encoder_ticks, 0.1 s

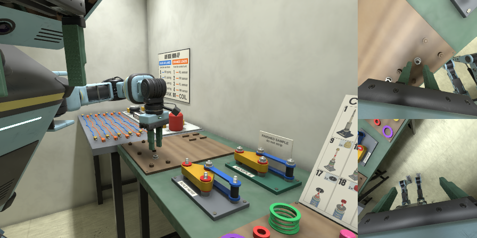R joints 161 39 -83 106 -52 109 -104, 398 -169 311, 0 0 -100, 0 -100 0, 110. L joints 126 79 -86 128 94 -94 20, 399 359 52, 0 0 -100, -48 -88 0, 30. Torso joints 286. Base. Camera 558 -380 317, -9 97 -22, 100 9 -1
3885,2490,1107,3251,1454,3290,860,110,3484,2947,1070,3506,3116,978,2280,30,286,0,0,2048

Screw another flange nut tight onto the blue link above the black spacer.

3885,2490,1107,3251,1454,3290,860,110,3467,2945,1061,3511,3095,991,2286,30,286,0,0,2048
